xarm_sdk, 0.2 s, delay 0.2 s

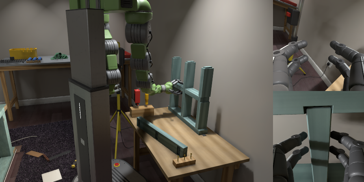R 667 -38 255, 93 -37 0, 0 0 -100, 46, tips 18 -30 146, 18 31 147, -18 31 147, -18 -31 146. L 317 376 213, 90 43 -6, 42 -84 33, 46, tips 18 31 147, 18 -31 146, -18 -31 146, -18 31 147. Base. Camera -623 -1039 743, 60 73 -31, 77 -64 1
right.set_servo_cartesian([667.0, -38.0, 254.7, -90.0, 0.0, -111.5])
right.set_gripper_position(309)
right.move_thumb(18.4, -30.3, 146.1)
right.move_index(18.4, 31.5, 146.6)
right.move_middle(-18.4, 30.8, 146.6)
right.move_ring(-18.4, -30.7, 146.4)
left.set_servo_cartesian([317.3, 376.1, 212.5, 100.5, -70.5, 105.6])
left.set_gripper_position(311)
left.move_thumb(18.4, 31.2, 146.9)
left.move_index(18.4, -31.0, 146.1)
left.move_middle(-18.4, -31.0, 146.1)
left.move_ring(-18.4, 31.2, 146.9)
base.move(0.0, 0.0, 0.0)

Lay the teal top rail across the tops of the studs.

right.set_servo_cartesian([603.2, -20.1, 249.1, -92.4, -0.5, -111.5])
right.move_thumb(18.4, -29.7, 146.0)
right.move_index(18.4, 31.5, 146.3)
right.move_middle(-18.4, 30.5, 146.3)
right.move_ring(-18.4, -30.9, 146.4)
left.set_servo_cartesian([316.8, 376.1, 212.7, 100.4, -70.6, 105.7])
left.set_gripper_position(313)
left.move_index(18.4, -31.3, 146.1)
left.move_middle(-18.4, -31.3, 146.1)
left.move_ring(-18.4, 31.1, 146.9)
base.move(0.2, 0.0, 0.0)
